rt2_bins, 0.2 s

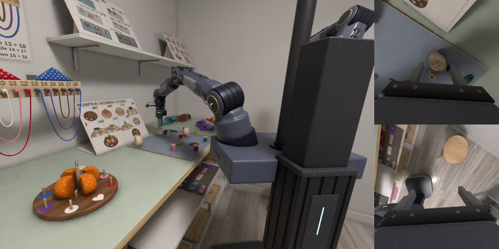R 408 -368 372, 0 0 -100, 0 -100 0, 110. L 616 471 83, 0 0 -100, 100 -10 0, 66. Base. Camera -573 421 378, 97 -12 -23, -11 -99 3

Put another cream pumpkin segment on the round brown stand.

0 128 128 128 128 128 128 0 128 128 114 128 128 128 101 128 128 128
